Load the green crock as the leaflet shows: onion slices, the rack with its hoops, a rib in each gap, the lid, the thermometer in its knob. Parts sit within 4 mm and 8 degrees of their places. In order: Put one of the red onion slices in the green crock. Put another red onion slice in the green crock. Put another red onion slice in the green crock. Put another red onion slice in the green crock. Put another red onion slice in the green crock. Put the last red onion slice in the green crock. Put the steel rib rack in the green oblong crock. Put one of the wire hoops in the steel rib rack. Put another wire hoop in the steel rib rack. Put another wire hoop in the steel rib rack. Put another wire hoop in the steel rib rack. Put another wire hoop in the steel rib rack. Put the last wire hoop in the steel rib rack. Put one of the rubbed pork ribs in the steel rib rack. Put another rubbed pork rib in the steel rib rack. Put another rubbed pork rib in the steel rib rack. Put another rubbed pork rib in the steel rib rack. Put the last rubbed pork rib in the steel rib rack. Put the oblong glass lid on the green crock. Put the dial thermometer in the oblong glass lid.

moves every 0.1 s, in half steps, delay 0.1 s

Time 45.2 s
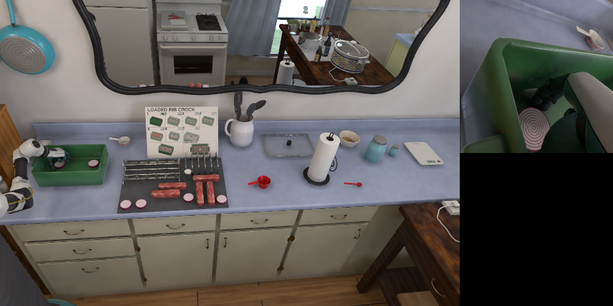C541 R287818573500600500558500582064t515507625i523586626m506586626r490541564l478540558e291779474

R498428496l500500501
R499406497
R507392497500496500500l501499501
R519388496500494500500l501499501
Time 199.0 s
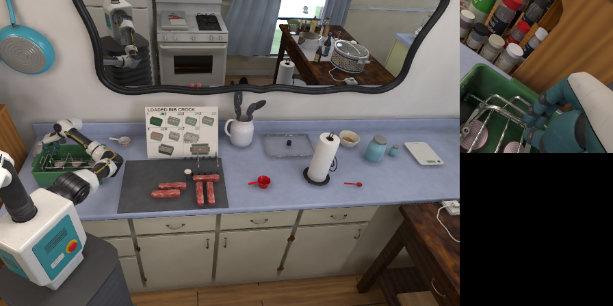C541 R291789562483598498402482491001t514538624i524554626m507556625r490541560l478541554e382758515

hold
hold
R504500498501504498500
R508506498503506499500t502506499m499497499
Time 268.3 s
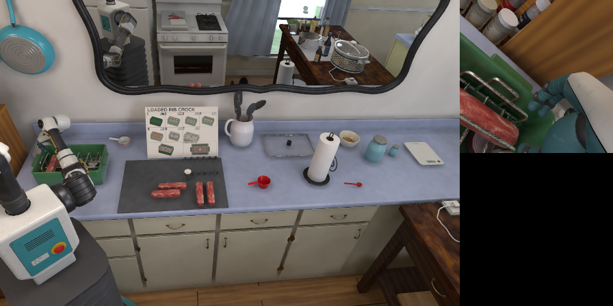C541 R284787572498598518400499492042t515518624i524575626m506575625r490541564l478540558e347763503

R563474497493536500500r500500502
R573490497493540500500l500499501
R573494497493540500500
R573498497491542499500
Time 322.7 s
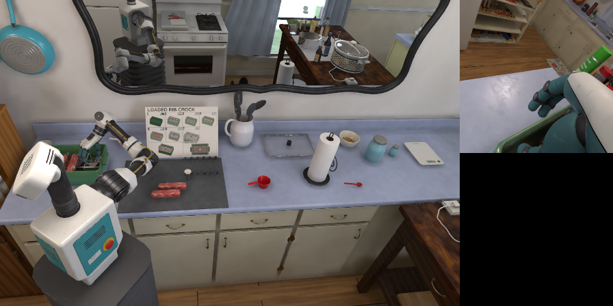C541 R349780542494598479431481430042t515518624i524575626m506575625r490540567l479539560e424755519

B456489534
B451488538
B448487540
B444486543
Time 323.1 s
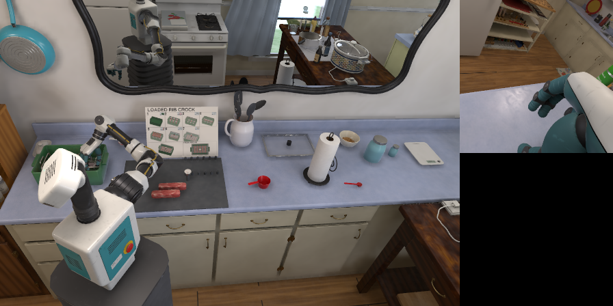C541 R353780533496598479437481424042t515518624i524575626m506575625r490540567l479539560e429755518

B442485545
B440485546
B437484549
B436484549
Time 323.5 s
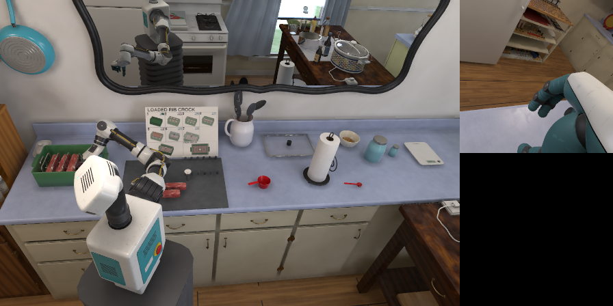C541 R361780521499598478448481417042t515518624i524575626m506575625r490540567l479539560e438756515

B435483550
B435483550
B435483550
B435483550
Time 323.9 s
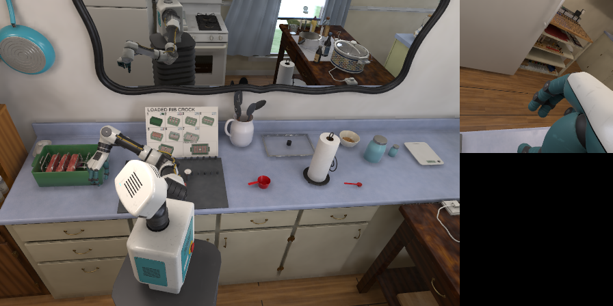C541 R372780509502598478461481410042t515518624i524575626m506575625r490540567l479539560e449756515

B436483550
B436483550
B438484548
B441485545
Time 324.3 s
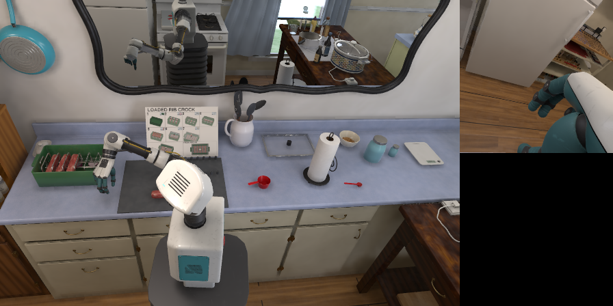C541 R384780498505598479474481405042t515518624i524575626m506575625r490540567l479539560e460756515

B443486544
B447487541
B450488539
B453488537
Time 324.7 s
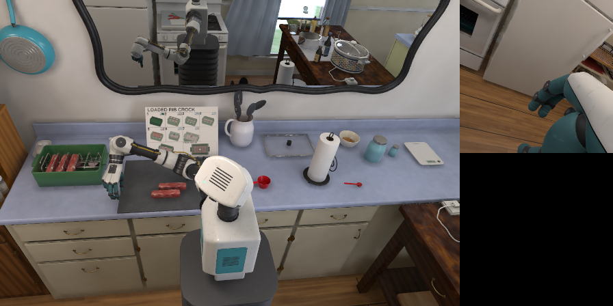C541 R397780491508598480487481403042t515518624i524575626m506575625r490540567l479539560e469756517

B457489533
B460490530
B465492526
B471493523
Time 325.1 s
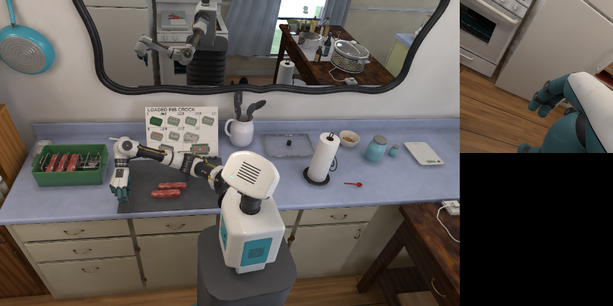C541 R407780486510598481497481402042t515518624i524575626m506575625r490540567l479539560e476756520

B476495519
B481496515
B486497511
B491498507
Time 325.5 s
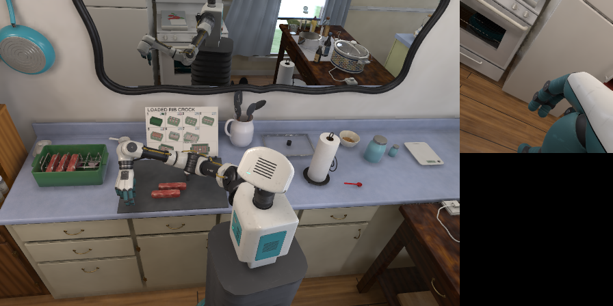C541 R413780484511598481502481402042t515518624i524575626m506575625r490540567l479539560e480756521

hold
hold
hold
R508502523506498499500
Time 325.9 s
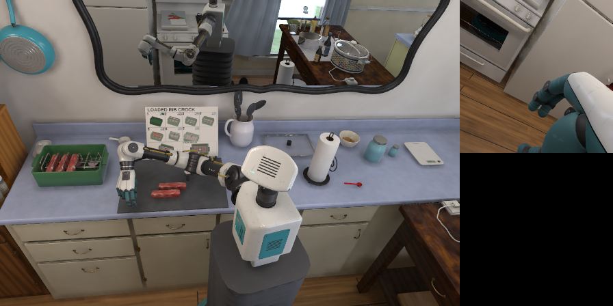C541 R414780483511598481504481402042t515518624i524575626m506575625r490540567l479539560e481756522

R521506551512496496500
R534510582518494495500
R538514597521494495500
R541518606523492494500
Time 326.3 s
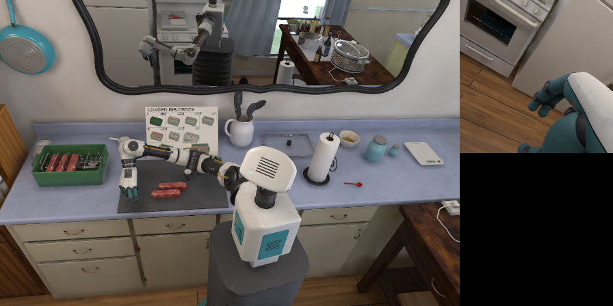C541 R417781492513598488505487401042t515518624i524575626m506575625r490540567l479539560e483753525

R540522603523492494500
R539536595523492494500
R533554586521494495500
R526578564516496494500
